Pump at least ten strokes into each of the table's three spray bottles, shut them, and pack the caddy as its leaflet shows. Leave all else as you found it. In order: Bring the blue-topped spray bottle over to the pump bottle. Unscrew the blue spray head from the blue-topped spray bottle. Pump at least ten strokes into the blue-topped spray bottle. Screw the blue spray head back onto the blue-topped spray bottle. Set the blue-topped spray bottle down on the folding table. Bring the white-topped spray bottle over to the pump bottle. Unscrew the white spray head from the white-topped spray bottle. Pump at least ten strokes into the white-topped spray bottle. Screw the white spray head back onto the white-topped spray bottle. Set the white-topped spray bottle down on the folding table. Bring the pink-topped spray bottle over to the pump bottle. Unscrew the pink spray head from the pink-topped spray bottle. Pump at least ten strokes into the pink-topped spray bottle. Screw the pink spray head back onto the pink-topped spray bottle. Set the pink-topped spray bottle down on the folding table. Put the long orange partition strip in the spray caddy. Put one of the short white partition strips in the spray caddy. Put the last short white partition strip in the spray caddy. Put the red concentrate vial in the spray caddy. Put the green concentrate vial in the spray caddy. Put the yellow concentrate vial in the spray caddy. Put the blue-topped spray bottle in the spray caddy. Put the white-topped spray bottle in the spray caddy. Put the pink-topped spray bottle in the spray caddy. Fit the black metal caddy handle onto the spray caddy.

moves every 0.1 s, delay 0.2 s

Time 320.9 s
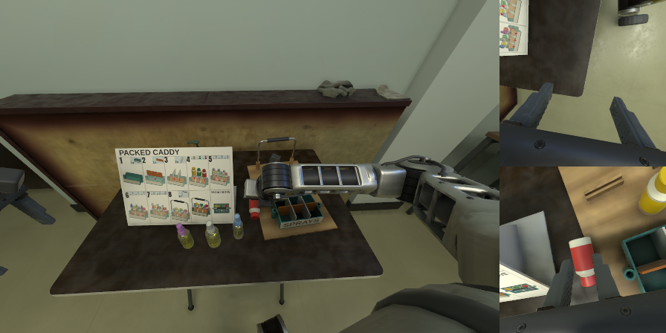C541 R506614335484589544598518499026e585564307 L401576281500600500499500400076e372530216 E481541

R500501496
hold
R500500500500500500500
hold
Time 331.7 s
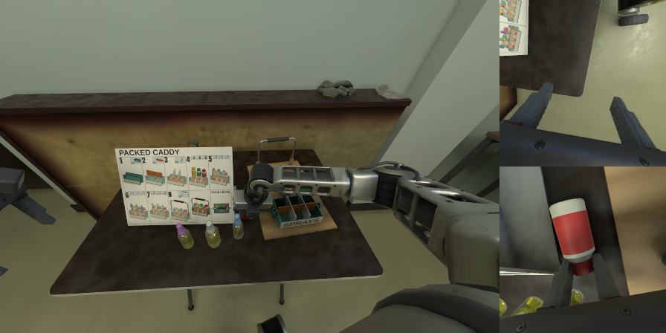C541 R495630328479597511597519512026e577569308 L401576281500600500499500400076e371530216 E481541

hold
hold
hold
hold
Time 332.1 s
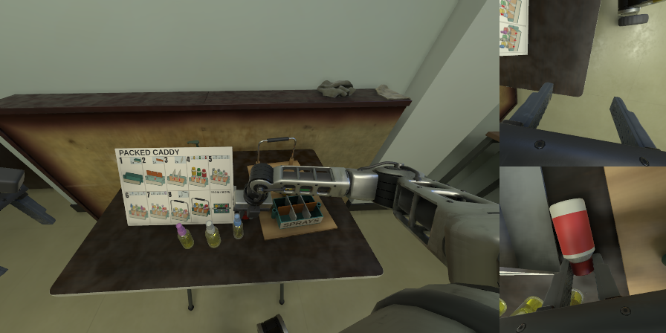C541 R495630328479597511597519512026e577569308 L401576281500600500499500400076e371530216 E481541

hold
hold
hold
hold
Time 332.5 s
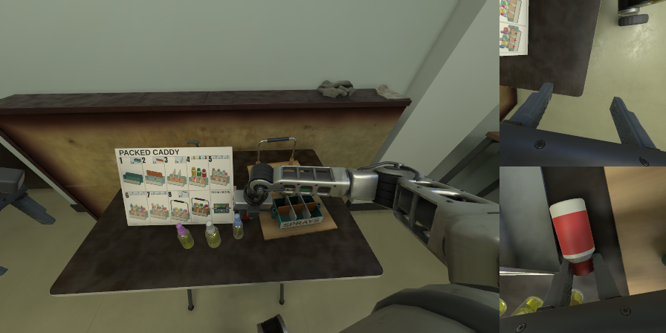C541 R495630328479597511597519512026e577569308 L401576281500600500499500400076e371530216 E481541

hold
R503488498
R505475497
R508462497499502502500
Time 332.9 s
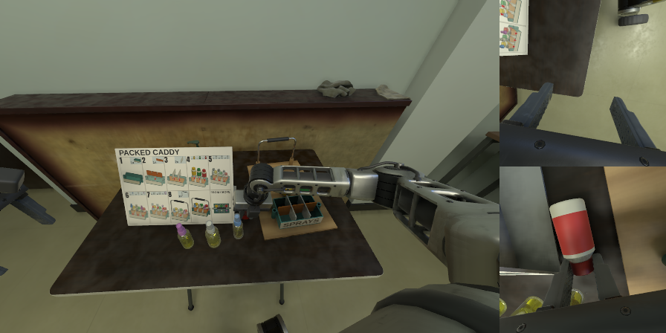C541 R495630328479597511597519512026e577569308 L401576281500600500499500400076e371530216 E481541

R509455496497504505500
R509455498495509510500
R509459500491515514500
R510466502489517517500
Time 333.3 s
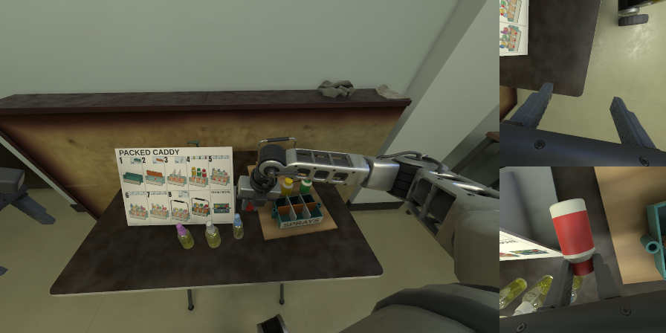C541 R499613327474596509596525507026e583563308 L401576281500600500499500400076e372530216 E481541

R511472503488517517500
R515478504486517517500
R519483505486517517500
R524489507485516516500
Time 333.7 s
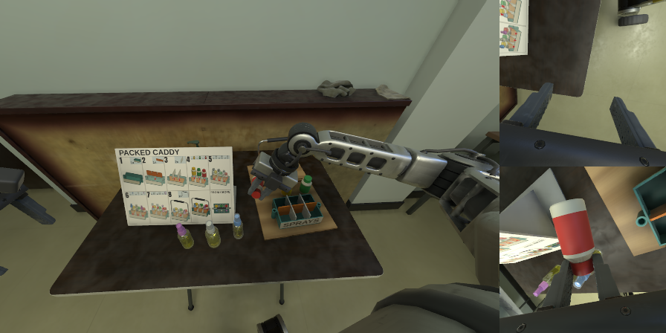C541 R504598328453588503585547477026e596557303 L401576281500600500499500400076e371530216 E481541

R527493507484514516500
R528496507482514515500
R529497508481513515500
R530497508481512515500
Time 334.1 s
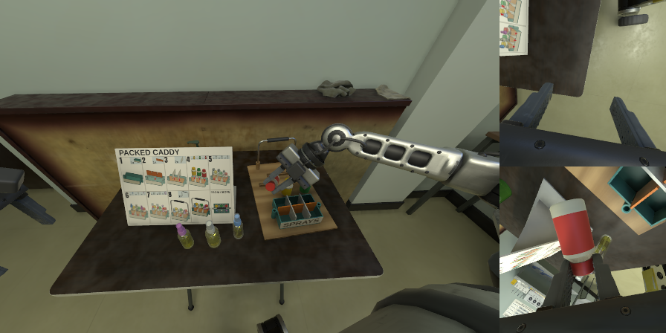C541 R515594330432574497563556446026e609551291 L401576281500600500499500400076e371530216 E481541

R530496508481512515500
R530496508480510515500
R530496508478509514500
R529497508477508514500
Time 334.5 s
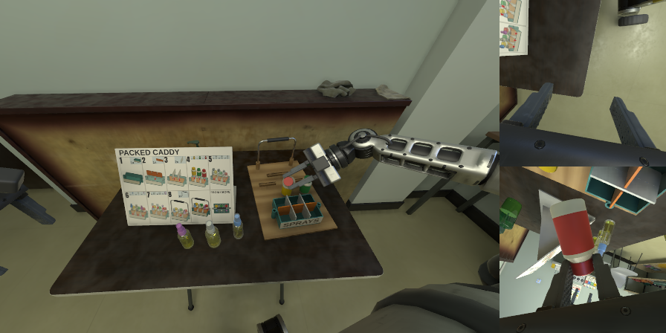C541 R528592334417555492539547421026e616546283 L401576281500600500499500400076e371530216 E481541

R528498507478507514500
R526502507477506514500
R524506506477504513500
R517509504481503511500
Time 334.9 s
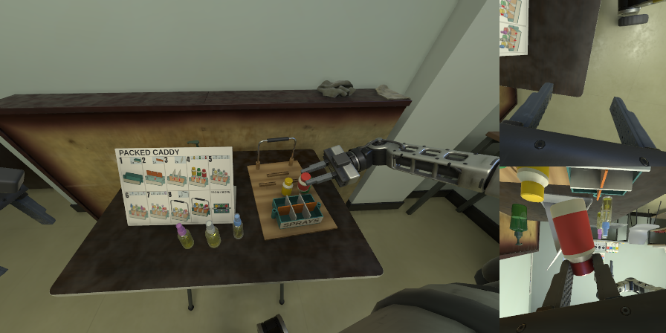C541 R541591338406532488520524405026e616547281 L401576281500600500499500400076e371530216 E481541

R509511502486502508500
R503508501492500504500
hold
R500500500
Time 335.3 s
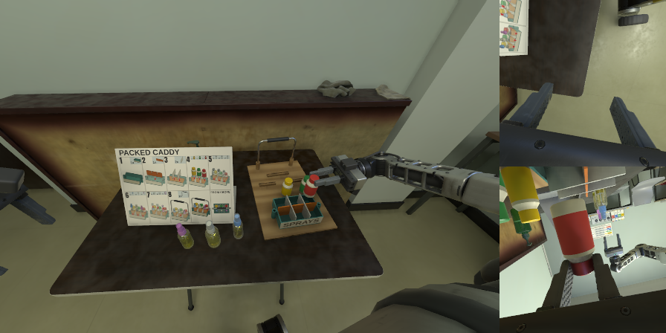C541 R548595339402514485515501401026e613555283 L401576281500600500499500400076e371530216 E481541

hold
hold
hold
hold
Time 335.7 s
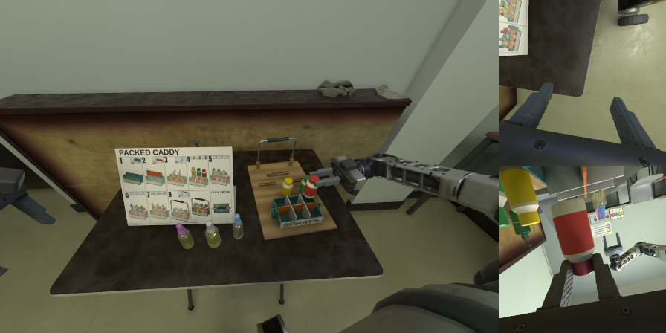C541 R548596339402514485515500401026e612556284 L401576281500600500499500400076e371530216 E481541

hold
hold
hold
hold
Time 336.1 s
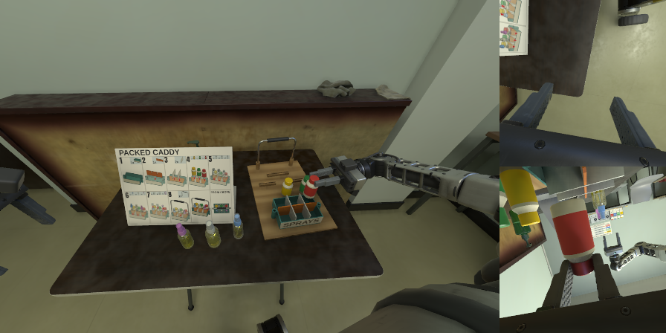C541 R548596339402514485515500401026e612556284 L401576281500600500499500400076e371530216 E481541

hold
hold
hold
hold
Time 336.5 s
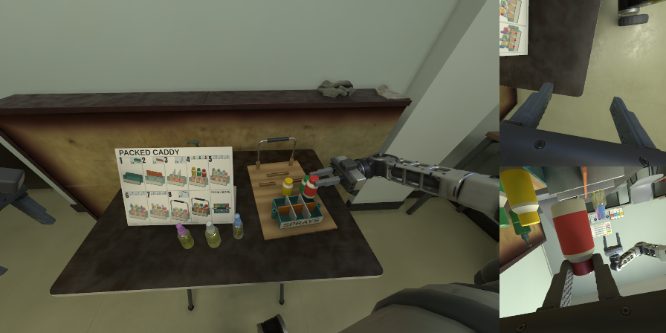C541 R548596339402514485515500401026e612556284 L401576281500600500499500400076e371530216 E481541

hold
hold
hold
hold
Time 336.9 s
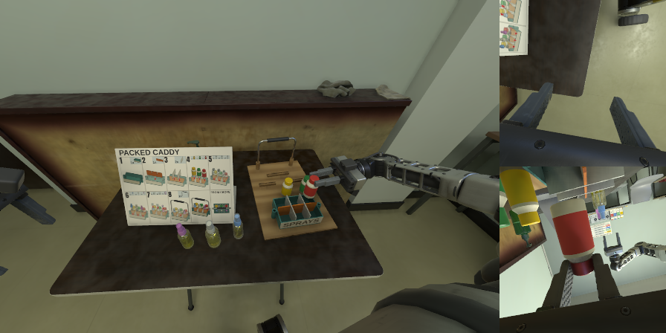C541 R548596339402514485515500401026e612556284 L401576281500600500499500400076e371530216 E481541

hold
hold
hold
hold
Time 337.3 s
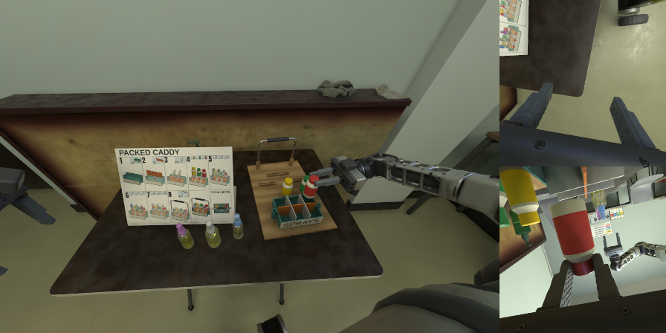C541 R548596339402514485515500401026e612556284 L401576281500600500499500400076e371530216 E481541

hold
hold
hold
hold
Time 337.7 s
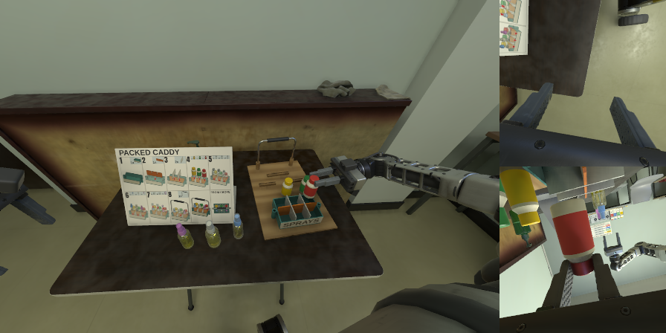C541 R548596339402514485515500401026e612556284 L401576281500600500499500400076e371530216 E481541

hold
hold
hold
hold
